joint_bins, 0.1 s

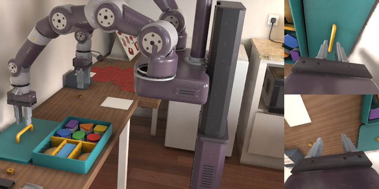R joints -1 32 41 85 0 21 2, 440 -184 148, 0 0 -100, 3 100 0, 63. L joints -7 69 18 52 0 40 -83, 565 124 79, -1 0 -100, 100 -1 -1, 27. Torso joints 820. Base. Camera -76 1163 669, 16 -92 -37, -98 -20 6

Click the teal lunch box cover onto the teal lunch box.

128 128 128 128 128 128 128 170 128 130 127 126 128 128 128 73 128 128 128 128
